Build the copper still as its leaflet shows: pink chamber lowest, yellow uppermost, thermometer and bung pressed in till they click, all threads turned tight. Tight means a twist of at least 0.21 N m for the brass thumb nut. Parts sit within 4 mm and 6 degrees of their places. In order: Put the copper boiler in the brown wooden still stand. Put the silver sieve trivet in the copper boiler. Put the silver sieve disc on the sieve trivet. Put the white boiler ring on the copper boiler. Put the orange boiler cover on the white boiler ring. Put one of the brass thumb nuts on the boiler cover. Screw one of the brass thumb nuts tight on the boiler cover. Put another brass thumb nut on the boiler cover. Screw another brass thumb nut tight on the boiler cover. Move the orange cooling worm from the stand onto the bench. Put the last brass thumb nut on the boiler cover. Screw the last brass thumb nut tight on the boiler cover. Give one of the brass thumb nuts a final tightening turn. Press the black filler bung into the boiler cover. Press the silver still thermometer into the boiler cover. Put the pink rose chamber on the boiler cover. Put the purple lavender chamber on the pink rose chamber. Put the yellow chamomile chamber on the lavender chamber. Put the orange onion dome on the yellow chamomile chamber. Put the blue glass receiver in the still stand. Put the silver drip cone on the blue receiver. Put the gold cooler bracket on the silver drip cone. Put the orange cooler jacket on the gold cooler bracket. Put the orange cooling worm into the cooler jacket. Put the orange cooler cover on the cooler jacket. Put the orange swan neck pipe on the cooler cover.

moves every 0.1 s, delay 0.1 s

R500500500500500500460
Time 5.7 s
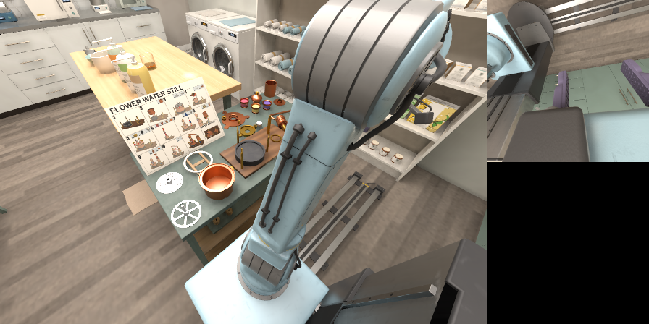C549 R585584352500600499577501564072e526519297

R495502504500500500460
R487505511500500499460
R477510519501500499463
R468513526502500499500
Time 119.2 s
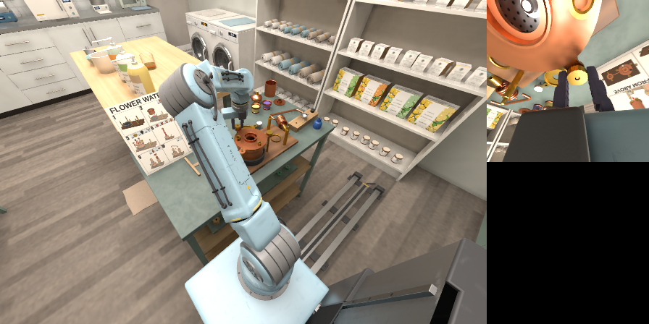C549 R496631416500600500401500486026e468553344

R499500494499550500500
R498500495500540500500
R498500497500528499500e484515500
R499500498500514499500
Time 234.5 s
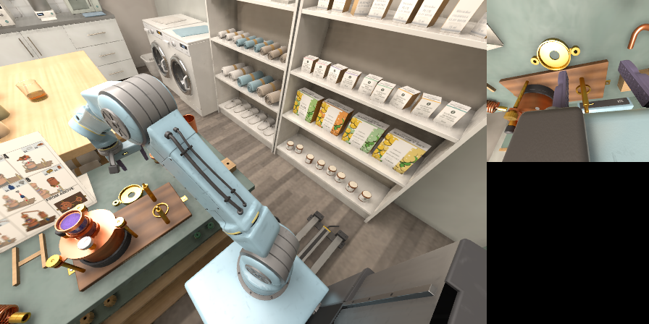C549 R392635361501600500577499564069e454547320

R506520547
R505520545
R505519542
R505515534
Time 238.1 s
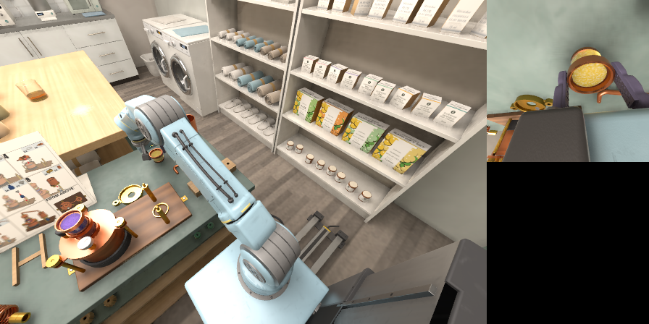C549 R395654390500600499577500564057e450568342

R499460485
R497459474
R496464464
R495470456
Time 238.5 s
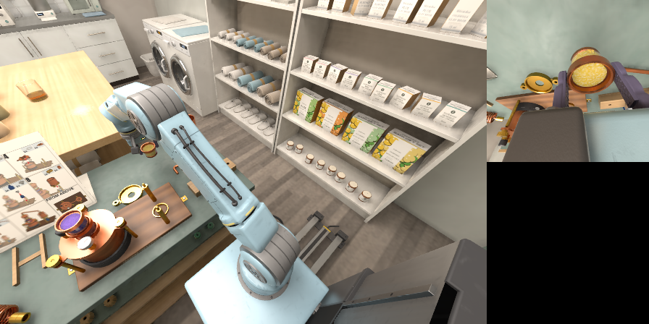C549 R394638382500600500577500564057e453558335

R496475454
R495478453
R495478452
R495478452
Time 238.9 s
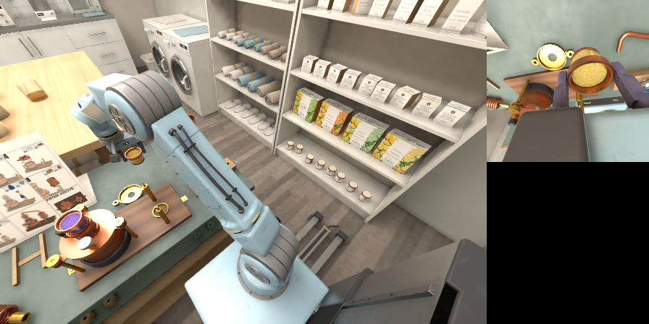C549 R392626361500600500577500564057e456546323

R495478452
R495477452
R495478453
R495478452
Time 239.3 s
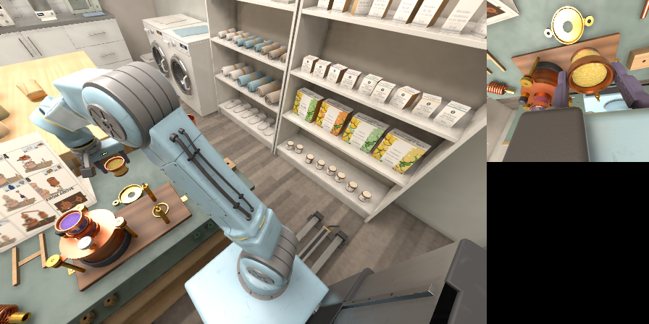C549 R390617340500600500577500564057e460538310

R495478451
R495478452
R495479453
R495478452
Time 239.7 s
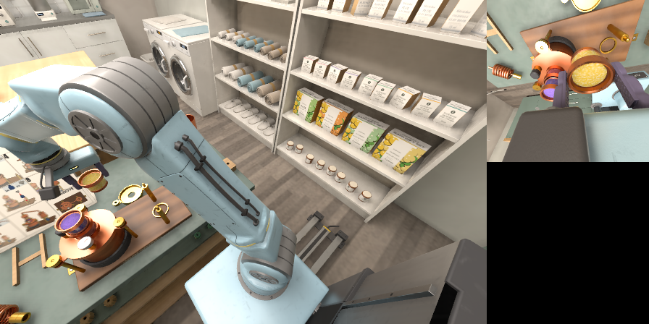C549 R388608322500600500577500564057e463533300

R495479452
R496485455
R496492461
R497501474
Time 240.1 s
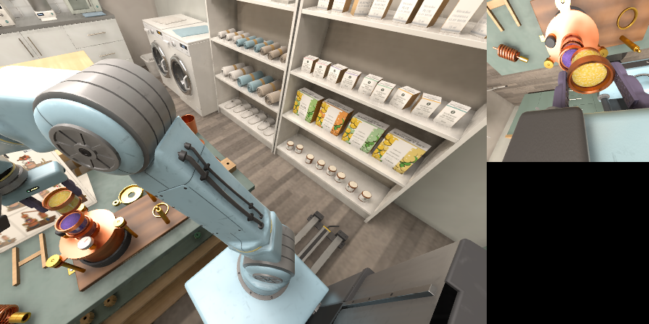C549 R386600301500600500577500564057e465531292

R498508486
R499507495
R500502499
hold
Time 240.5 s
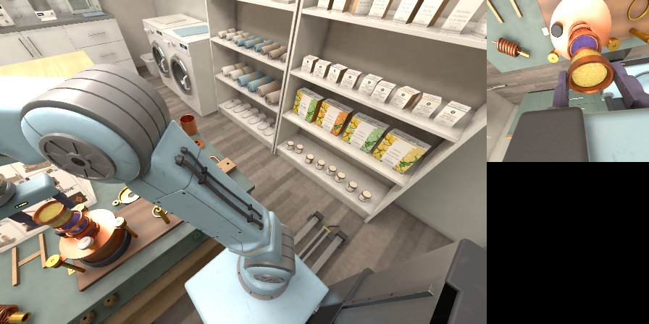C549 R385602293500600500577500564057e464531289

hold
R500500500
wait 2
R498504503
R496509505500500499500
R497511505
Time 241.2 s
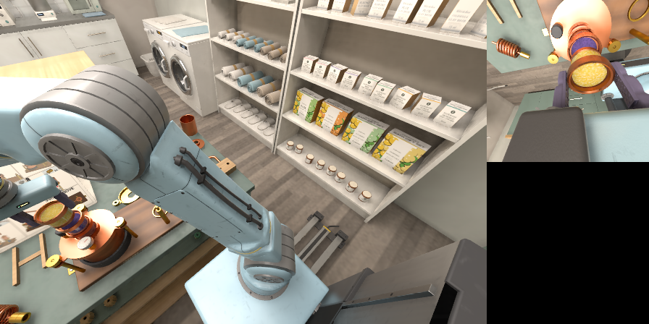C549 R384603294500600500576500564057e464531289

R499510502
R500509500
R500508500
R500505500
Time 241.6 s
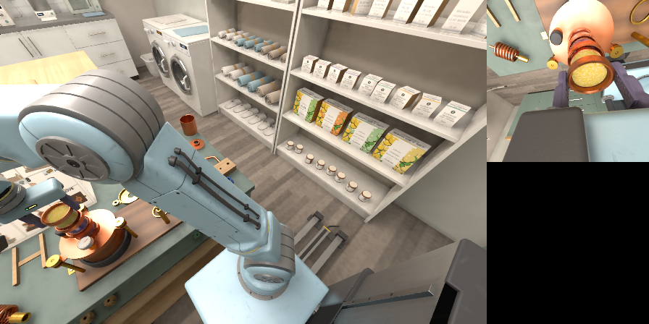C549 R383607295501600500577499564057e462533290

hold
hold
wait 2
R500500500499500500512
hold
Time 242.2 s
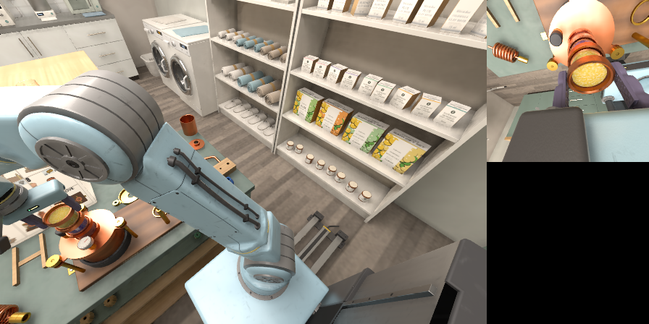C549 R383608295501600500576500564057e461533290

hold
hold
R500496500
R499489499
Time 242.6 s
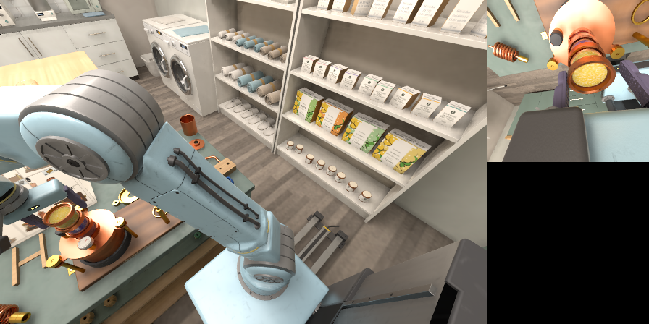C549 R383608295501600499576500564069e461533290

R499482501501500500464
R500480507
R502486520501500501500
R505497536
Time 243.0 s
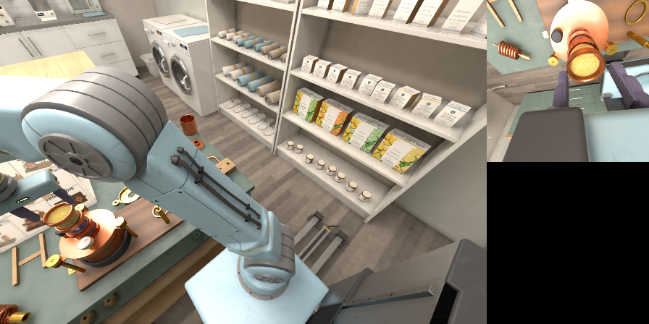C549 R383601296501600500577499564057e463532290

R506508547501500501500
R506515550502500502500
R507518551
R507518551501500501500
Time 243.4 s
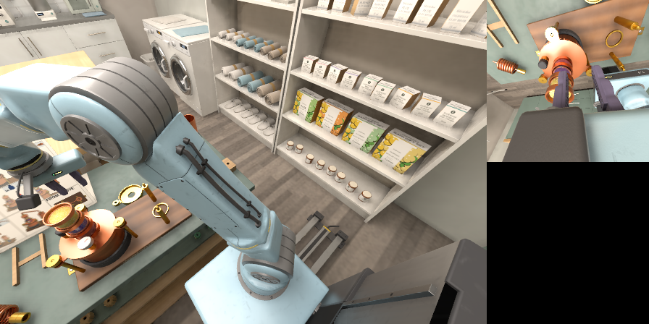C549 R386605317498600502576500565033e464532296

R506518551502500501500
R507517550502500502500
R507518551502500502500
R507518551502500501500
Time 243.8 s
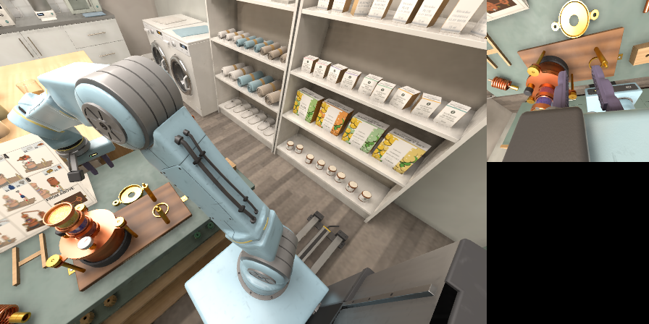C549 R389613340496600504576500565033e463535306

R506518551502500501500
R507518551502500502500
R507518551
R507517550502500501500
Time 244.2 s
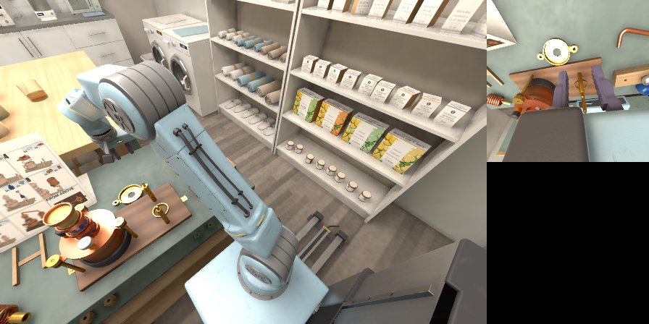C549 R392621362494600507576500565033e460540317

R506518551502500501500
R506518551502500502500
R507518551502501502500
R507518550502501502500
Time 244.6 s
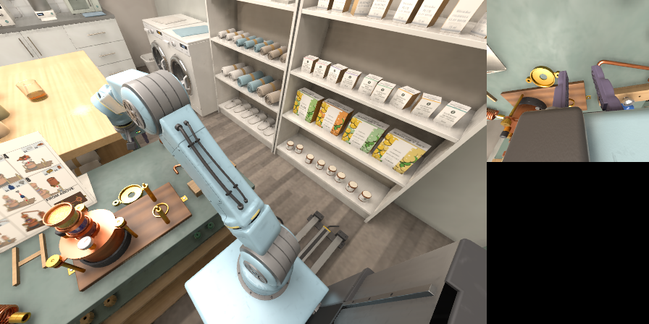C549 R395629385492599509576500565033e458548329

R507518550502500501500
R507518550502500501500
R506517550502500502500
R506517547
